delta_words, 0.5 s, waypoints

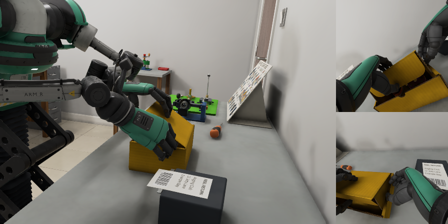R -6 252 649, 14 73 67, 95 8 -29, 29, tips 15 25 124, 21 69 125, 4 69 126, -13 69 122, -28 71 109. L -19 226 771, 52 85 -10, -84 53 16, 52, tips 15 -17 124, 21 -84 126, 4 -84 125, -12 -84 122, -27 -81 111. Base. Camera 344, 2 26 97, 100 -8 0

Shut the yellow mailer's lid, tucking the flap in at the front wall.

R left 1 up 17 near 22 tipnear 2 tipright 1 open 3t493497501i500500500m500500500r500501500l500500500 L left 7 down 8 away 1 tipaway 2 tipleft 8 close 17t501495500i500506500m500502500r500499500l499496498 B500500500
